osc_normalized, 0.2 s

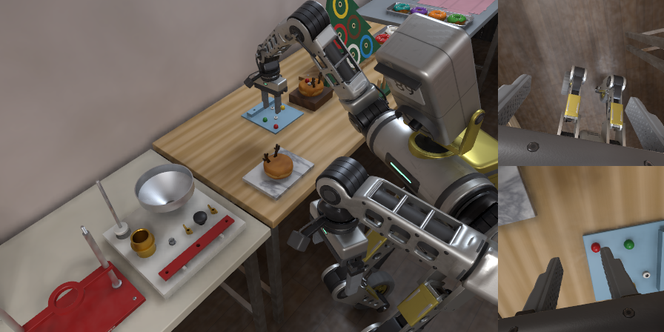R 198 -573 131, 0 0 -100, 44 -90 0, 44. L 374 153 282, 0 0 -100, 0 -100 0, 110. Base. Camera 610 500 909, -20 -71 -67, -93 35 -9

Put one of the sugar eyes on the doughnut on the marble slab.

[-0.119, -0.224, -0.148, 0.000, 0.000, 0.000, 0.19, 0.000, 0.000, 0.000, 0.000, 0.000, 0.000, -1.00, 0.000, 0.000, 0.000]
